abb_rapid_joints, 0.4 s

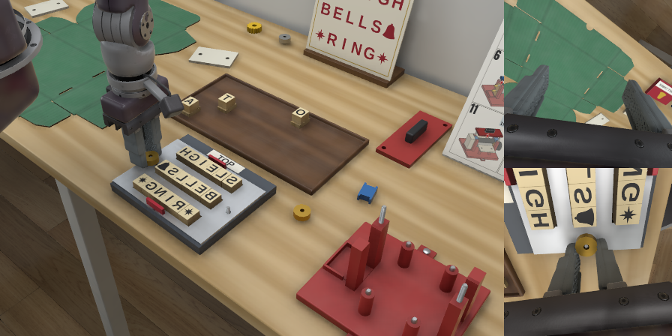R joints 1 47 44 100 -1 -11 -73, 314 -193 835, -1 0 -100, -96 29 1, 23. L joints 1 20 36 86 0 37 -1, 459 199 1052, 0 0 -100, 0 100 0, 94. Torso joints 838. Base. Camera -277 -563 1396, 71 23 -66, 30 -95 -1
T_ROB_R: MoveAbsJ [1.2,46.9,44.4,100.3,-1.1,-11.3,-73.2], vmax, fine, tool0;
T_ROB_R: g_MoveTo 23.4;
T_ROB_L: MoveAbsJ [1.4,19.8,36.4,86.4,-0.1,37.5,-1.3], vmax, fine, tool0;
T_ROB_L: g_MoveTo 94.0;
Set_torso [837.7];
Set_base [0.0,0.0,0.0];

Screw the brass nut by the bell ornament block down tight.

T_ROB_R: MoveAbsJ [2.3,47.2,43.6,99.6,0.2,-10.2,-26.9], vmax, fine, tool0;
T_ROB_R: g_MoveTo 17.4;
Set_base [-0.1,-0.1,0.0];
